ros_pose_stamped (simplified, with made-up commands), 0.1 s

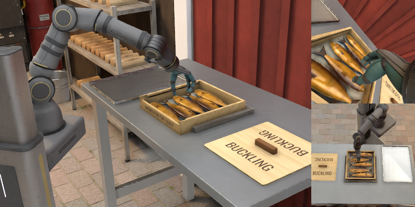R 244 -470 963, 0 0 -100, 75 -66 0, 48, tips 13 9 104, 18 70 106, 3 69 105. Base. Camera -1083 -807 1525, 87 29 -41, 29 -96 -5
pose: {position: {x: 0.2440, y: -0.4700, z: 0.9625}, orientation: {x: 0.911, y: 0.413, z: -0.002, w: 0.001}}
gripper: {position: 0.0475}
thumb: {thumb_x: 0.0128, thumb_y: 0.0092, thumb_z: 0.1045}
index: {index_x: 0.0176, index_y: 0.0696, index_z: 0.1057}
middle: {middle_x: 0.0031, middle_y: 0.0690, middle_z: 0.1050}
base: {forward: 0.0000, left: 0.0000, turn_left: 0.000}

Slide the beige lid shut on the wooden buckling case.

pose: {position: {x: 0.2454, y: -0.4691, z: 0.9627}, orientation: {x: 0.911, y: 0.413, z: -0.002, w: 0.002}}
gripper: {position: 0.0480}
thumb: {thumb_x: 0.0127, thumb_y: 0.0096, thumb_z: 0.1045}
index: {index_x: 0.0176, index_y: 0.0699, index_z: 0.1057}
middle: {middle_x: 0.0031, middle_y: 0.0692, middle_z: 0.1050}
base: {forward: -0.0069, left: -0.0051, turn_left: 0.000}
